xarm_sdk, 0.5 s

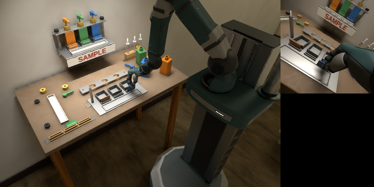R 217 -410 913, 24 0 -97, 0 -100 0, 0, tips 15 41 124, 21 54 125, 4 55 125. Base. Camera 769 364 1720, -46 -58 -67, -79 61 2
arm.set_servo_cartesian([217.0, -410.2, 913.4, -179.8, -13.8, -0.3])
arm.set_gripper_position(0)
arm.move_thumb(15.3, 40.5, 123.9)
arm.move_index(21.3, 54.1, 125.4)
arm.move_middle(4.1, 55.5, 125.2)
base.move(0.0, 0.0, 0.0)

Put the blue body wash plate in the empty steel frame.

arm.set_servo_cartesian([203.4, -438.4, 907.1, -179.0, -13.5, -2.8])
arm.set_gripper_position(2)
arm.move_thumb(16.2, 51.2, 119.9)
arm.move_index(20.5, 45.4, 122.0)
arm.move_middle(4.3, 51.6, 123.5)
base.move(-0.1, 0.0, 0.0)
